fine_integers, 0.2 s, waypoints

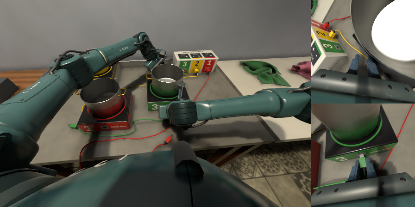R 423 17 37, 61 17 -77, 27 -96 0, 18. L 654 73 63, 16 -55 -82, -68 55 -49, 24. Base. Head 11 49. Camera 106 16 437, 65 13 -75, 20 -98 0
42289,1718,3678,-28489,-3872,-10205,1786,65421,7285,6303,11459,-27006,9088,2405,0,0,0,1995,8510

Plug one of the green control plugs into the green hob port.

42565,1748,3750,-28461,-3851,-10279,0,64758,6787,5860,11389,-26855,8941,2584,6,3,1,1990,8509
